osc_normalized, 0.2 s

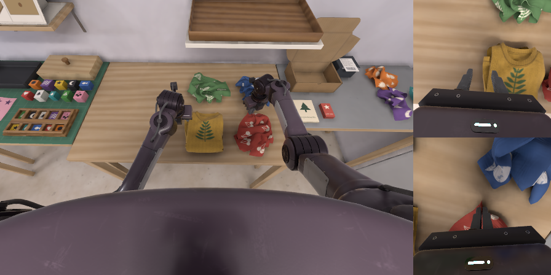R 642 -237 822, 8 0 -100, 35 -93 3, 3. L 526 113 921, 34 0 -94, -1 -100 0, 44. Base. Head 0 62. Camera 121 -1 1511, 47 0 -89, 0 -100 0

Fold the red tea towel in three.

[-0.012, -0.029, 0.071, 0.001, -0.029, -0.023, 1.00, 0.000, 0.000, 0.000, 0.000, 0.000, 0.000, 0.21, 0.000, 0.000, 0.000, 0.000, 0.000]
